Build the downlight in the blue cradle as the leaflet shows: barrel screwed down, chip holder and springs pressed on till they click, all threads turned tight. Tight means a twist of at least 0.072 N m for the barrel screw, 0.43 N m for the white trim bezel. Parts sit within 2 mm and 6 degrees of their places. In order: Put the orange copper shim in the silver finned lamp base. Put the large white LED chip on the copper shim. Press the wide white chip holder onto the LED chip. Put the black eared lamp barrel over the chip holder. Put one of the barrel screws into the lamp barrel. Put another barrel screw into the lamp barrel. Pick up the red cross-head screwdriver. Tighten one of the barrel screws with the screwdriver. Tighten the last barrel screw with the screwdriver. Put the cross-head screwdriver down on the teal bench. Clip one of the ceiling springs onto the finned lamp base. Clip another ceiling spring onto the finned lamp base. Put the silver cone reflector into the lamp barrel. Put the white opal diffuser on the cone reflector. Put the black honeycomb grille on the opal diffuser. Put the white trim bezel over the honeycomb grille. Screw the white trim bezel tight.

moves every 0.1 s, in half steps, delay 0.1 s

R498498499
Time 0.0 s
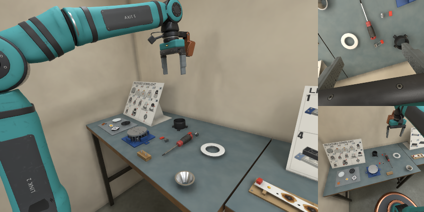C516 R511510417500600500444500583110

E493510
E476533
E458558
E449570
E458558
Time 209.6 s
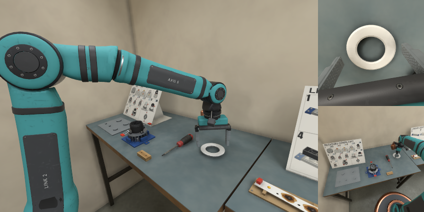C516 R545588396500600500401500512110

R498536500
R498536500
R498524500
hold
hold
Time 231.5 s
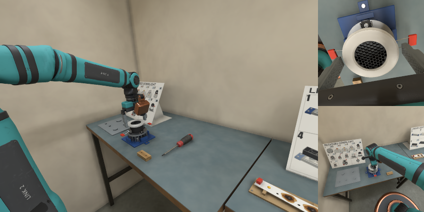C516 R456571443500600499574501568110

R499426499
R499426499
R500436497
R500450497
R499468499
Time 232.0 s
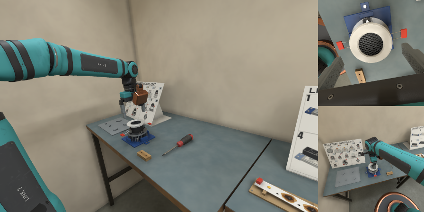C516 R456558443500600499574501568110

hold
hold
hold
hold
hold
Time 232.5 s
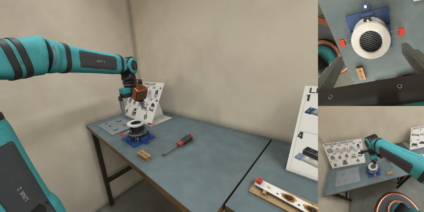C516 R456554443500600499574501568110

hold
hold
R500498497
hold
hold
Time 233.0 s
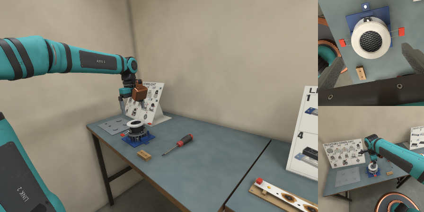C516 R456554443500600499574501568110

done
